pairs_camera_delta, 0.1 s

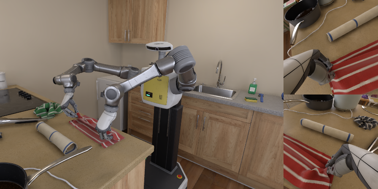R -418 131 1070, 47 81 34, -57 57 -59, 0, tips 17 43 136, 26 55 136, 7 55 136, -11 51 131. L -172 200 856, 13 71 69, 55 -63 54, 0, tips 18 -46 132, 25 -60 135, 7 -59 134, -11 -56 132. Base. Camera 1400, 4 -96 -28

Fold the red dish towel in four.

R: position x=-5 y=+10 z=-2 rotation rx=+0.5 ry=+0.1 rz=-0.4 grip=+1 thumb thumb_x=+2 thumb_y=+20 thumb_z=-7 index index_x=-3 index_y=-11 index_z=-4 middle middle_x=-1 middle_y=-6 middle_z=-3 ring ring_x=+0 ring_y=+1 ring_z=+0 | L: position x=-5 y=+12 z=-2 rotation rx=+0.8 ry=+0.6 rz=-0.9 thumb thumb_x=+0 thumb_y=-7 thumb_z=-3 index index_x=-1 index_y=+6 index_z=-2 middle middle_x=+0 middle_y=+1 middle_z=+0 ring ring_x=+0 ring_y=-1 ring_z=+0 | base forward=+0 left=+0 turn_left=+0.0
